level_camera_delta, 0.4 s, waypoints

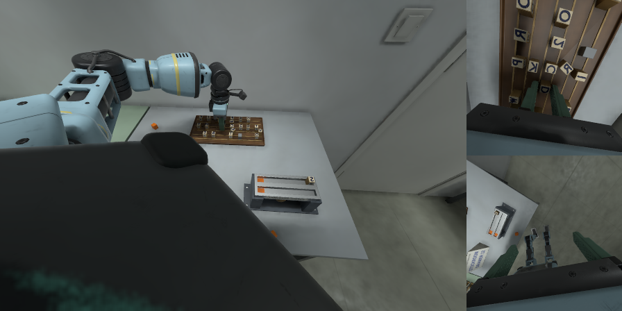R 314 81 -16, 0 100 0, 65 0 -76, 110. L -47 447 529, 0 100 0, -6 0 -100, 26. Base. Head 50 51. Camera 474, 0 78 63, 100 0 0

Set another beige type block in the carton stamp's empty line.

R500500500 L500501500500500499474 B500500500 E499500
